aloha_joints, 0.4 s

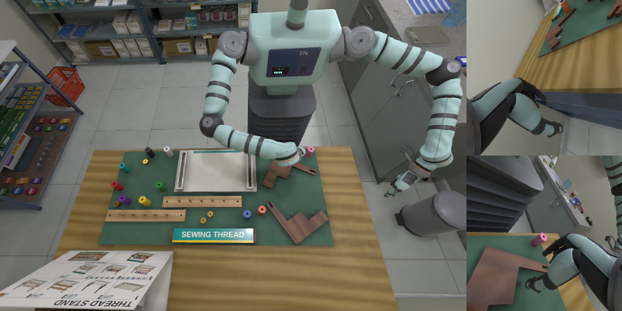R joints 64 30 -62 91 125 -88 -34, 381 19 113, -1 -1 -100, -56 83 0, 34, tips 13 8 105, 12 71 106, 5 36 62. L joints 51 78 -72 82 130 -39 -37, 499 396 63, 0 0 -100, -75 66 0, 34, tips 13 -8 105, 13 -71 106, 5 -37 62. Torso joints 329. Base. Camera 787 -196 913, -48 -5 -88, 0 100 -5
[0.895, 1.367, -1.255, 1.437, 2.274, -0.673, -0.646, 0.42, 0.013, -0.008, 0.105, 0.013, -0.071, 0.106, 0.005, -0.037, 0.062, 1.121, 0.517, -1.077, 1.581, 2.175, -1.529, -0.592, 0.42, 0.013, 0.008, 0.105, 0.012, 0.071, 0.106, 0.005, 0.036, 0.062, 0.329, 0.000, 0.000, 0.000]

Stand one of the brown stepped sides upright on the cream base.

[0.896, 1.368, -1.256, 1.440, 2.272, -0.671, -0.643, 0.41, 0.013, -0.008, 0.105, 0.013, -0.071, 0.106, 0.005, -0.037, 0.062, 1.240, 0.120, -1.119, 1.028, 2.312, -1.782, -0.987, 0.42, 0.013, 0.007, 0.105, 0.013, 0.071, 0.106, 0.005, 0.036, 0.063, 0.329, 0.000, 0.000, 0.000]
